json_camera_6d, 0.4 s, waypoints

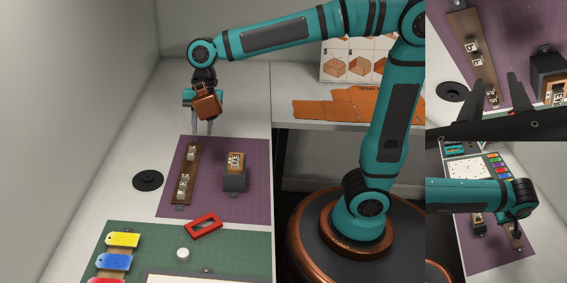R -31 -33 1120, -3 95 31, 99 6 -9, 32. Camera 735, -1 -81 -58
{"arm": {"position": [-0.031, -0.033, 1.120], "rotation": [0.102, -0.304, 0.947, 0.994, 0.062, -0.087], "gripper": 0.032}}

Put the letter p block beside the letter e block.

{"arm": {"position": [-0.061, -0.012, 1.172], "rotation": [0.102, -0.309, 0.946, 0.994, 0.062, -0.087], "gripper": 0.032}}
